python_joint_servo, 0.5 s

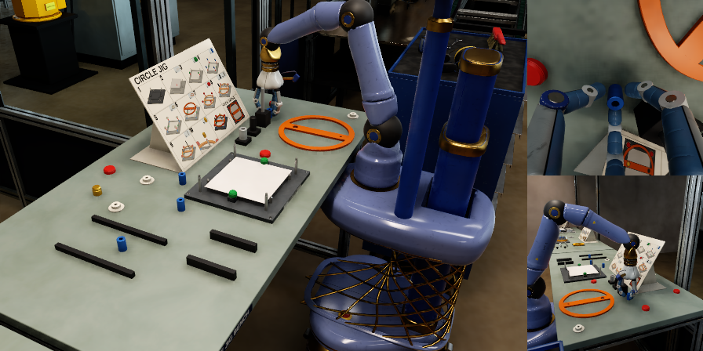R joints 15 16 2 102 -1 62 -105, 479 -100 28, 0 0 -100, -4 100 0, 28, tips 0 -22 146, 19 11 147, -19 11 147. Torso joints 377. Base. Camera -190 1340 747, 37 -76 -53, -90 -44 0
arm.servo_j([0.258, 0.286, 0.028, 1.777, -0.009, 1.084, -1.839])
arm.gripper.move(0.028)
arm.move_thumb(0.000, -0.022, 0.146)
arm.move_index(0.019, 0.011, 0.147)
arm.move_middle(-0.019, 0.011, 0.147)
torso.move(0.377)
base.move(0.000, 0.000, 0.000)

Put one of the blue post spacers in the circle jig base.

arm.servo_j([0.261, 0.281, 0.029, 1.783, -0.003, 1.075, -1.845])
arm.gripper.move(0.001)
arm.move_thumb(0.000, -0.012, 0.147)
arm.move_index(0.010, 0.006, 0.147)
arm.move_middle(-0.010, 0.006, 0.147)
